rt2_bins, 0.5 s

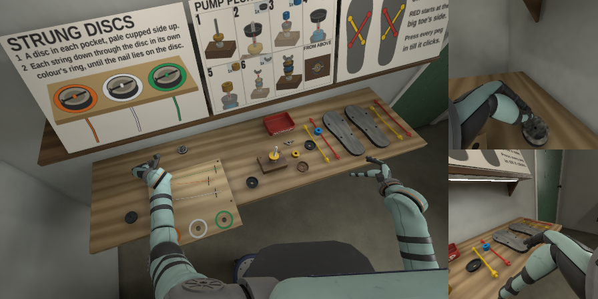R 419 -288 105, 63 44 -64, 57 -82 1, 81, tips 13 -10 103, 18 89 104, 3 90 105. L 537 556 10, 76 11 -64, 15 -99 0, 0, tips 13 -32 105, 14 -42 105, 5 -37 62. Base. Camera 80 192 802, 54 1 -84, -5 -100 -4

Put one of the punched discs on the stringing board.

0 128 128 128 128 128 128 0 128 128 128 128 128 128 128 128 128 124 115 132 129 127 128 120 128 150 128 127 102 127 128 128 129 128 128 128
